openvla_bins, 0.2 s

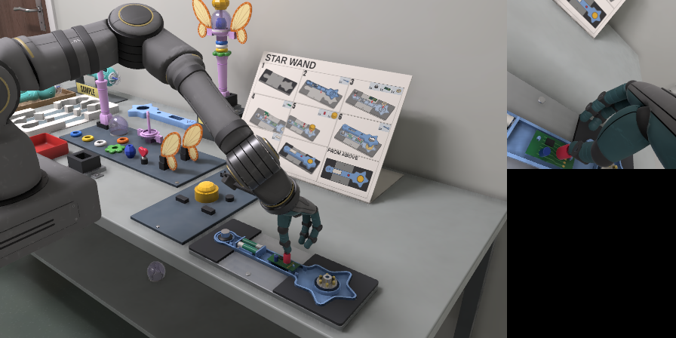R 76 131 846, -1 91 42, 81 -24 54, 25, tips 13 20 105, 21 58 106, 5 58 106. Base. Camera 527, 0 -90 -43

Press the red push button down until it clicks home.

130 118 123 127 128 129 79 128 129 128 128 127 128 128 128 128 128 128 128
